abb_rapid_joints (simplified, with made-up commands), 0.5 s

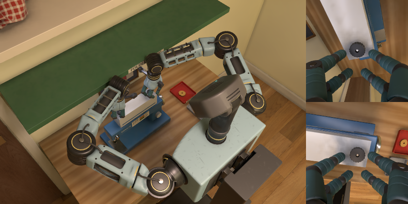R joints 110 30 -110 99 101 -77 147, 486 -92 277, 7 -1 -100, 15 -99 2, 38, tips 18 -28 131, 19 26 131, -19 15 128, -19 -15 128. L joints 103 32 -102 99 -91 83 -134, 510 114 280, 18 8 -98, -93 35 -15, 38, tips 20 27 131, 19 -26 132, -19 -15 128, -19 15 128. Torso joints 769. Base. Camera -141 444 1349, 44 -38 -81, -65 -76 0
T_ROB_R: MoveAbsJ [109.5,29.6,-109.5,98.6,101.2,-77.0,146.8], v10, fine, tool0;
T_ROB_R: g_MoveTo 38.3;
T_ROB_R: Set_thumb [18.0,-28.0,130.7];
T_ROB_R: Set_index [18.6,26.5,131.5];
T_ROB_R: Set_middle [-18.6,15.3,128.1];
T_ROB_R: Set_ring [-18.6,-15.3,128.3];
T_ROB_L: MoveAbsJ [103.3,32.2,-102.2,99.0,-91.4,83.1,-133.7], v10, fine, tool0;
T_ROB_L: g_MoveTo 37.6;
T_ROB_L: Set_thumb [19.9,27.4,130.5];
T_ROB_L: Set_index [18.6,-26.4,131.6];
T_ROB_L: Set_middle [-18.6,-15.2,128.3];
T_ROB_L: Set_ring [-18.6,15.0,128.3];
Set_torso [769.0];
Set_base [0.0,0.0,0.0];

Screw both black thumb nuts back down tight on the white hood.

T_ROB_R: MoveAbsJ [119.5,50.5,-107.7,120.6,109.3,-87.0,147.9], v300, fine, tool0;
T_ROB_R: g_MoveTo 111.7;
T_ROB_R: Set_thumb [19.0,-66.3,130.9];
T_ROB_R: Set_index [18.6,66.4,130.6];
T_ROB_R: Set_middle [-18.6,65.6,131.5];
T_ROB_R: Set_ring [-18.6,-64.9,131.4];
T_ROB_L: MoveAbsJ [110.5,53.3,-98.2,121.0,-81.6,92.9,-133.6], v300, fine, tool0;
T_ROB_L: g_MoveTo 111.7;
T_ROB_L: Set_thumb [18.5,66.3,131.3];
T_ROB_L: Set_index [18.6,-66.1,130.6];
T_ROB_L: Set_middle [-18.6,-64.9,131.3];
T_ROB_L: Set_ring [-18.6,64.8,131.4];
Set_base [-0.1,-0.1,0.0];
